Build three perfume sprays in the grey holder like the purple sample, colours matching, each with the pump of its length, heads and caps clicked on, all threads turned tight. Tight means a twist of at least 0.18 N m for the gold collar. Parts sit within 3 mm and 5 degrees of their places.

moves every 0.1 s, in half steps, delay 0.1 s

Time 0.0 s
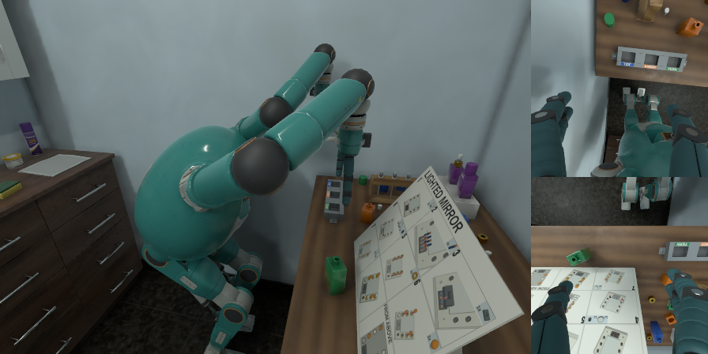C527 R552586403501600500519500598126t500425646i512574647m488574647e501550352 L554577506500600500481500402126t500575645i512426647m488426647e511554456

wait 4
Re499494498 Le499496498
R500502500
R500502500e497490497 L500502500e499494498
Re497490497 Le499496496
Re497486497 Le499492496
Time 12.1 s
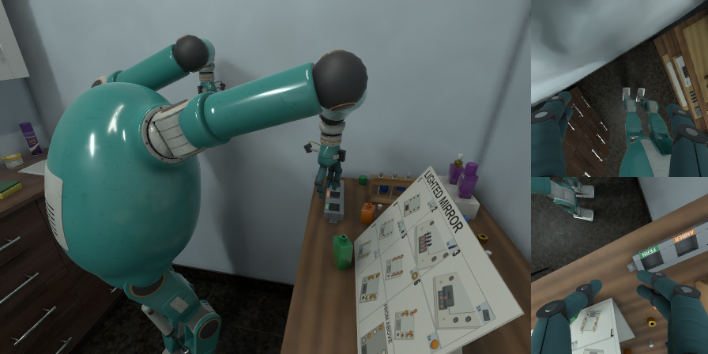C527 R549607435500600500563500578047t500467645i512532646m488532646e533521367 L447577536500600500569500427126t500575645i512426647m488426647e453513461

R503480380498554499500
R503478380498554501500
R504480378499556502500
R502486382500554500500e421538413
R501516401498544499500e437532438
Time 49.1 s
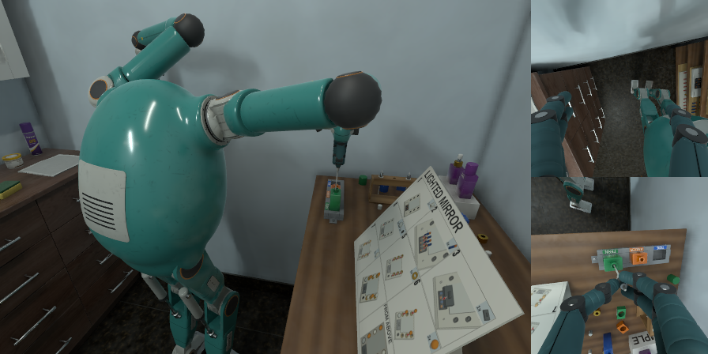C527 R560593453504598519524480595000t500492645i512507646m488509647e541528369 L388563545500600500588500453126t500575645i512426647m488426647e446498496

R500510500
R500512500
R500512500
R500512500
R500512500
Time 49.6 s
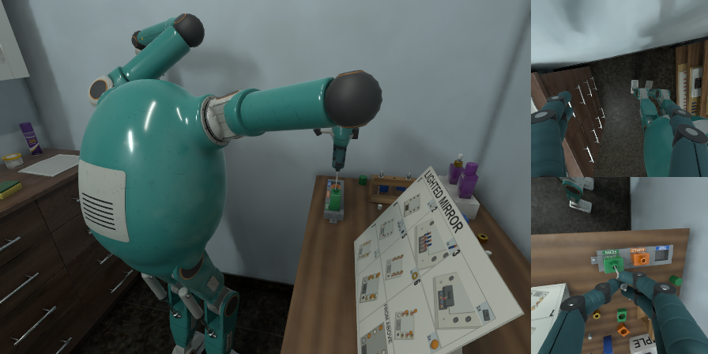C527 R560596453504598519524480595000t500492645i512507646m488509647e541528370 L388563545500600500588500453126t500575645i512426647m488426647e446498496

R500512500
R500510500
R500510500
R498512499
R498512499
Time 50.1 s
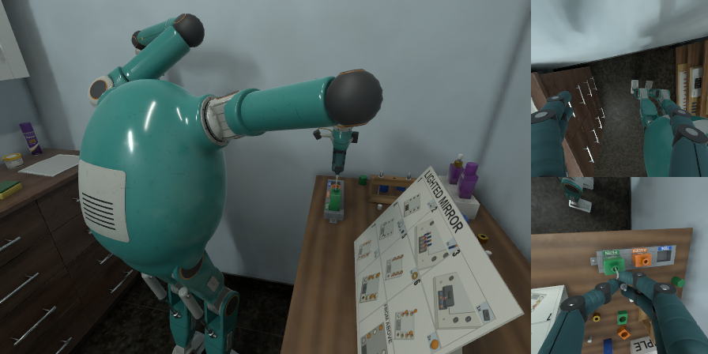C527 R560599453504598519524480595000t500492645i512507646m488509647e541528370 L388563545500600500588500453126t500575645i512426647m488426647e446498496

R500512500
R500512500
R500510500
R500510500
R501512498
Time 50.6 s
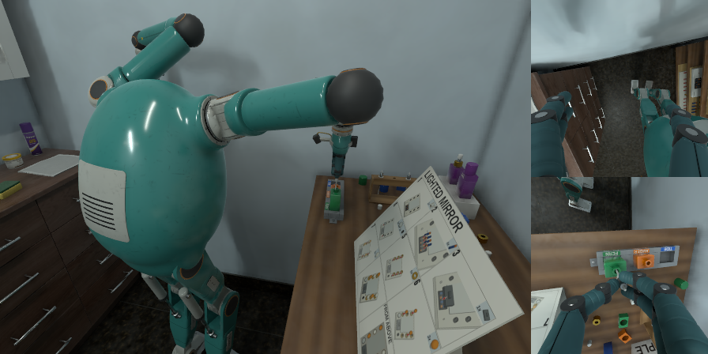C527 R560602453504598519524480595000t500492645i512507646m488509647e542527371 L388563545500600500588500453126t500575645i512426647m488426647e446498496

R501512498
R500512500
R499512502
R500512500
R500510500e502506501
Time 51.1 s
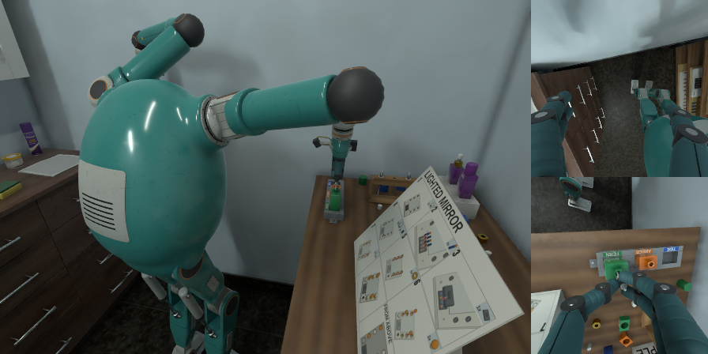C527 R560605453504598519524480595000t500492645i512507646m488509647e542527371 L388563545500600500588500453126t500575645i512426647m488426647e446498496

R500510500
R500510500
R500512500
R500512500
R500512500
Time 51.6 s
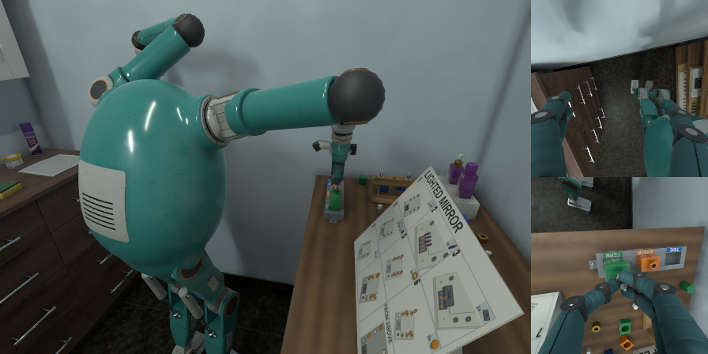C527 R560608453504598519524481595000t500492645i512507646m488509647e543527372 L388563545500600500588500453126t500575645i512426647m488426647e446498496

R500512500
R500512500
R500510500
R500510500
R500508500
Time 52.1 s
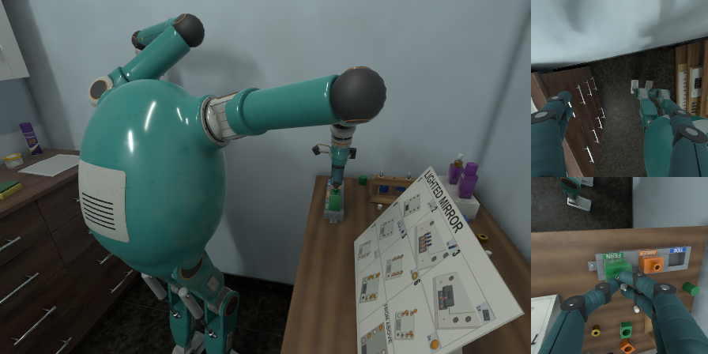C527 R560611453504598519524480595000t500492645i512507646m488509647e544527373 L388563545500600500588500453126t500575645i512426647m488426647e446498496

R500506500
R500506500
R500506500t500503499m500494497
R500506500
hold
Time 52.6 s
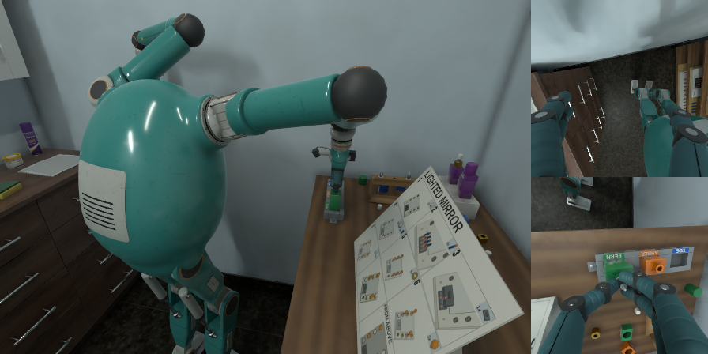C527 R560613453504598519524481595000t500492645i512507646m488509647e544527374 L388563545500600500588500453126t500575645i512426647m488426647e446498496

R500500500
hold
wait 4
Rm500495498
R499500498t500501500i500499500m500498499
Rt500499500i500501500m500501500
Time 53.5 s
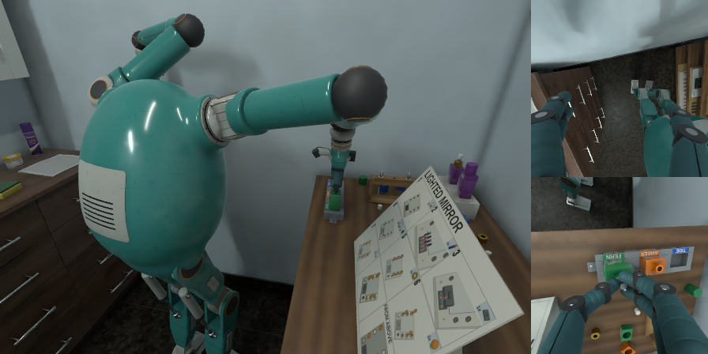C527 R560613453504598519524480595000t500492646i512507646m488509647e545527374 L388563545500600500588500453126t500575645i512426647m488426647e446498496

Rt500498500i500502500m500502500
Rt500497500i500503500m500503500
Rt500496500i500504500m500504500
Rt500492500i500509500m500508500
Ri500510501m500508500
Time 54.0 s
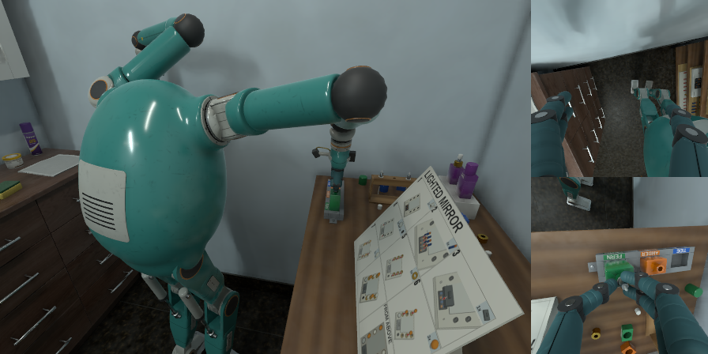C527 R560613453504598519524481595006t500488646i512510646m488513647e544527374 L388563545500600500588500453126t500575645i512426647m488426647e446498496

Ri500510501m500507500
Ri500503501m500502500
Ri500499500m500499500
hold
Rm500498500
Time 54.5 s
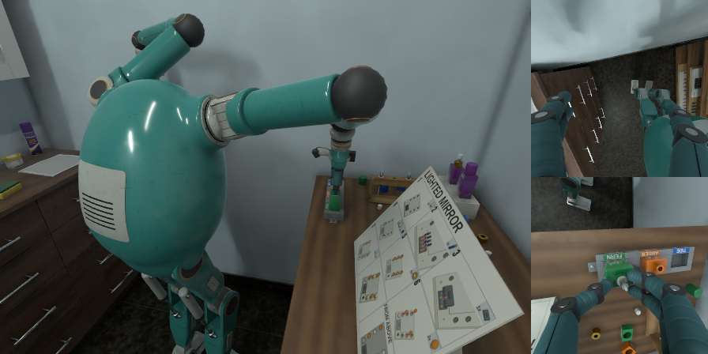C527 R560613453504598519524480595019t500482646i512518647m488518647e544527374 L388563545500600500588500453126t500575645i512426647m488426647e446498496

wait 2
R500484500
R502464501
R505440497498498499500
R515428492498494499500t500496500i500504500m500504500
R547444474494482498500t500492500i500508500m500508500
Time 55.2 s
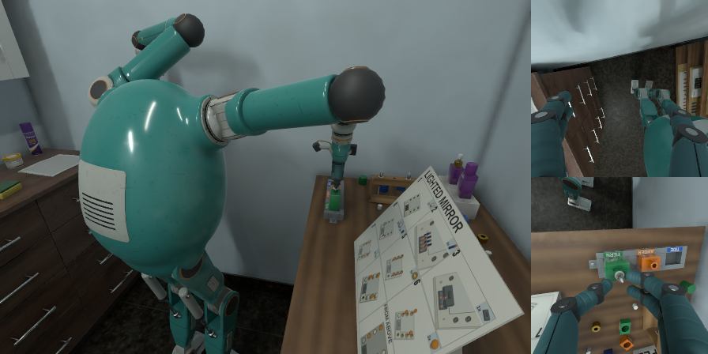C527 R560606453504598519523481595018t500482646i512517647m488517647e542527372 L388563545500600500588500453126t500575645i512426647m488426647e446498496

R579474458490468497500e496506493
R594502448488462497500i500505500e505506504
R596516446488462497500e511502512
R598520447488460497500e517498520
R596520446488460497500e521498527
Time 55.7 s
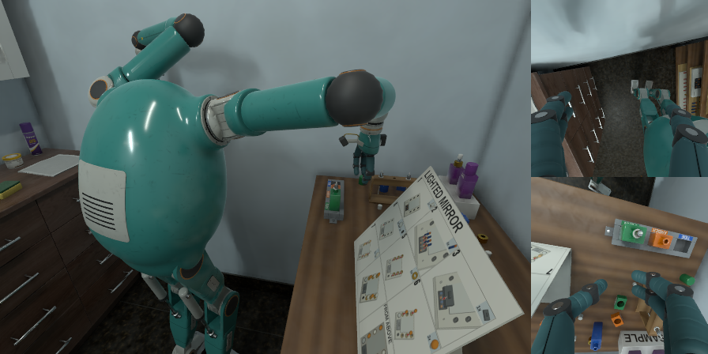C527 R579600441502599512497488599033t500474646i512525647m488525647e542528371 L388563545500600500588500453126t500575645i512426647m488426647e445498496

R594530448488460497500e526498532
R589544451488462499500e530500540
R577562457490468499500
R560582465492476500500
R540590478496484499500
